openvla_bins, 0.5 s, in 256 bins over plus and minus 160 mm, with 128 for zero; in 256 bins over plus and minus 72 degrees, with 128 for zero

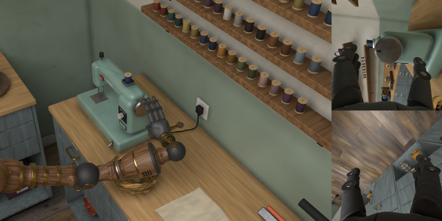R -85 839 1110, -5 77 64, 17 -63 76, 126, tips 0 -75 145, 23 74 147, 0 74 147, -23 74 147. L -69 18 1680, -46 -58 67, -5 77 64, 126, tips 0 75 145, 23 -74 147, 0 -74 147, -23 -73 147. Camera 2202, 5 -77 -64

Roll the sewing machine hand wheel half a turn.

128 128 128 128 128 128 255 128 128 128 128 128 128 128 128 128 128 128 128 140 136 108 128 134 133 255 128 128 128 128 128 128 128 128 128 128 128 128
